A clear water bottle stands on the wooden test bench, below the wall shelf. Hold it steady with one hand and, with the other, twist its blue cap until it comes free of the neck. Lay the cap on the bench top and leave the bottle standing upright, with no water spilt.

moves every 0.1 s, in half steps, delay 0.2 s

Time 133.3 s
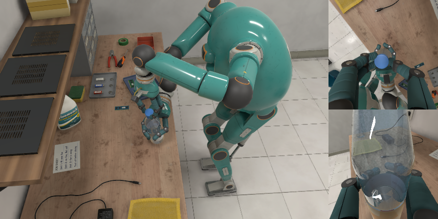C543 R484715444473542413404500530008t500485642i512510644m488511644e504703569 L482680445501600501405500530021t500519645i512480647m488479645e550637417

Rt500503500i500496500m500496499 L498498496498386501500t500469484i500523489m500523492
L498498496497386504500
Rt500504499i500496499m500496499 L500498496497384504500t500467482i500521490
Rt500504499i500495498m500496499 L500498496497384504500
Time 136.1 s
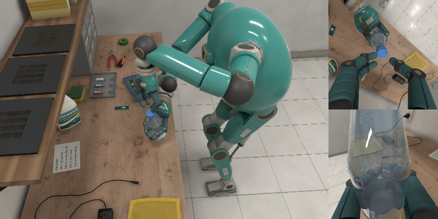C543 R484714445472538412405499530000t500490644i512503644m488502643e505706571 L484671445500600500561500421043t500531646i512471647m488471647e550634418

R508494516483500506500t500503500 L515488537500532500500
R506494517481500507500t500504499m500498499 L514490540500534500500m500499500
R506496517481500507500t500505499i500497499m500497499 L514494540500534500500
R506500517483500506500t500505498m500496498 L514498540500534500500
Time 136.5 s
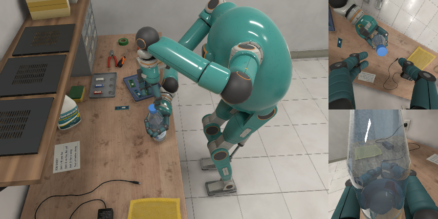C543 R485713448471528408405499530000t500489644i512503644m488502643e507712574 L486668451500600500545500411069t500544646i512458647m488457647e549633419

R507502514483500506500t500506498i500495498 L513500538502532499500
R505502511485500505500m500496498 L514500536502530499500
R505502509489500505500 L511500530500526500500
R504506507493500504500 L507500523500520500500
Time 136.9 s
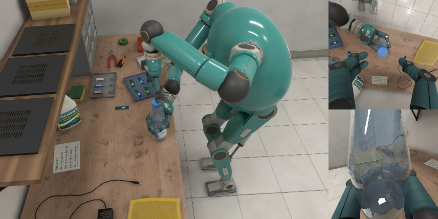C543 R486712451470514406405498530000t500491644i512503644m488501643e513720579 L489667459500600500521500402070t500544646i512457647m488457647e547633419

R501508506494500501500 L505502518500514500500
R500508504496500500500 L504502512500510500500
R499508503498500501500 L503502505
L501500502502502499500
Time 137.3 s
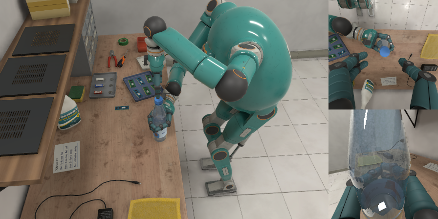C543 R487712453470505405405498530000t500491643i512502644m488501642e517724581 L491667465500600499504499400070t500544646i512457647m488457647e545633420

R499510498
hold
Rt500503499i500497499
R499508498t500501500i500499500m500498500 L499500498500510500500
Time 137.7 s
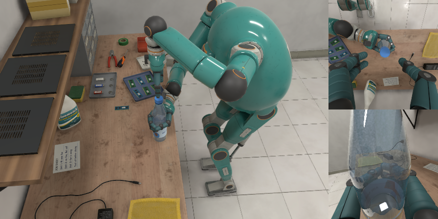C543 R487712453470505405405498530000t500491643i512502644m488501642e517724581 L491667466500600500503500400070t500544646i512457647m488457647e545633420

R500506500t500499500i500501500m500501500 L499500498500524500500
R500504500t500498500i500502500m500502500 L499500498500548500500
R500500500t500497500i500503500m500503500 L500500500500568500500
R500500500t500496500i500504500m500504500 L500500500500586500500e500500500
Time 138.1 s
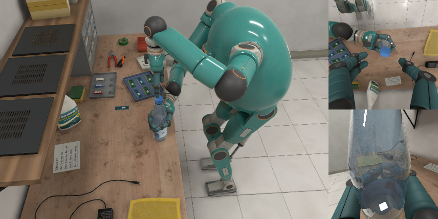C543 R487712453470505405405498530000t500490644i512503644m488502643e517724581 L491668465500600500494500400070t500544646i512457647m488457647e545633420

Rt500488500i500515501m500515502 L500500500500600500500
Rt500477501i500526502m500528503 L500500500500606500500
Rt500471501i500534502m500531503 L500500500500608500500
Rt500471501i500533501m500532502 L500500500500608500500e502500499
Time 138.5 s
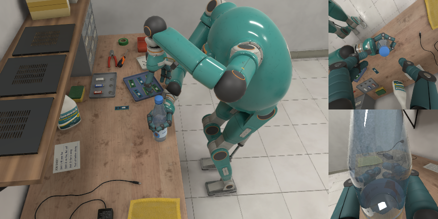C543 R487712453470505405405498530006t500485644i512508644m488507643e517724581 L491667465500600500438500422070t500544646i512457647m488457647e545633420

Rt500477501i500527501m500527501 L500500500500608500500
Rt500486500i500516500 L500500500500608500500
L500500500500608500500
L500500500501610502500
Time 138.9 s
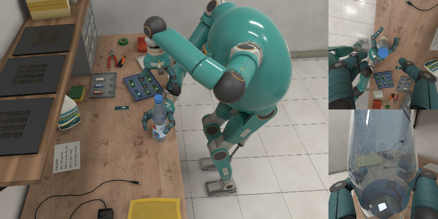C543 R487712453470505405405498530074t500452646i512545647m488543647e517724581 L491667466500600500401500490070t500544646i512457647m488457647e544634420

L500500500500608500500
L500500500500608500500
Rm500501500 L500500500500608500500e500500500
L500502500500608500500
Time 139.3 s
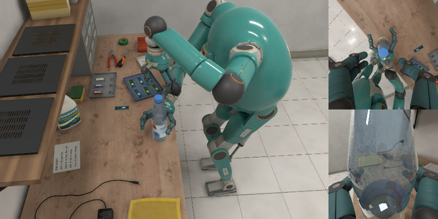C543 R487712453470505405405498530089t500446645i512552647m488552647e517724581 L491667465500600500431500572070t500544646i512457647m488457647e543636420

L500500500500608500500
L500502500500610500500
L500500500501608502500
L500500500500608500500
